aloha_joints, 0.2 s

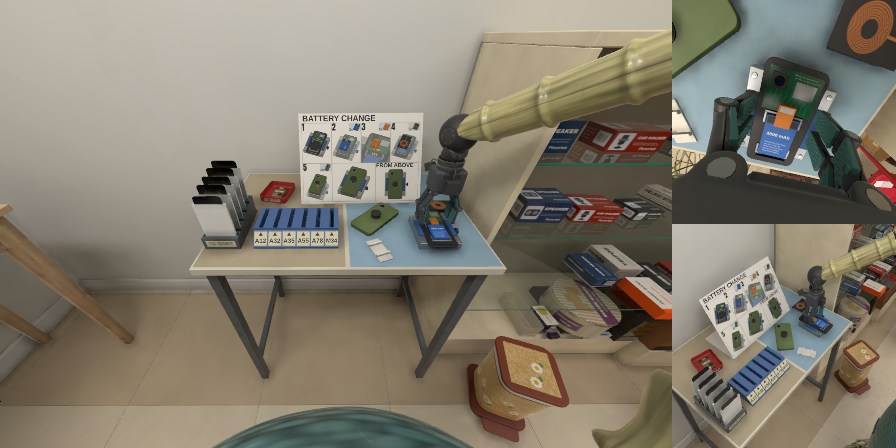R joints 157 37 11 113 -46 -60 32, 642 -366 57, -5 0 -100, -12 -99 0, 74. Torso joints 458. Base. Camera 136 -12 468, 77 -10 -63, -12 -99 0
[2.736, 0.644, 0.196, 1.965, -0.795, -1.048, 0.566, 0.66, 0.458, 0.000, 0.000, 0.000]

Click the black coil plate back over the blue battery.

[2.742, 0.647, 0.200, 1.961, -0.794, -1.059, 0.565, 0.66, 0.457, 0.000, 0.000, 0.000]
